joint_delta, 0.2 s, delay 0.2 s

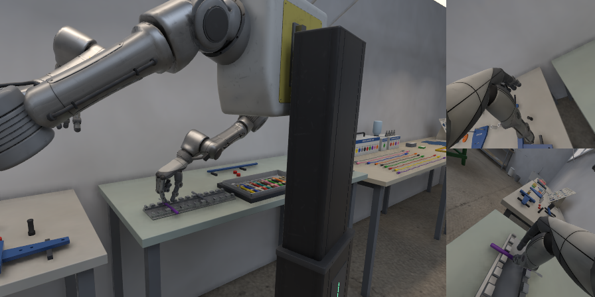R joints 44 32 -93 113 18 -40 35, 400 70 902, 2 7 -100, 25 97 7, 4, tips 16 36 134, 17 65 135, 7 47 80, -10 44 71. L joints 13 58 -11 143 41 -95 51, 500 337 1174, 0 0 -100, -100 0 0, 104, tips 9 10 133, 25 -112 135, 6 -113 135, -11 -113 131. Torso joints 920. Base. Camera -341 658 1261, 63 -75 -18, -77 -64 2

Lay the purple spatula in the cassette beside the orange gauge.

R494502499495496507497501t500501500i500501501m500500499r500500500 B500500500
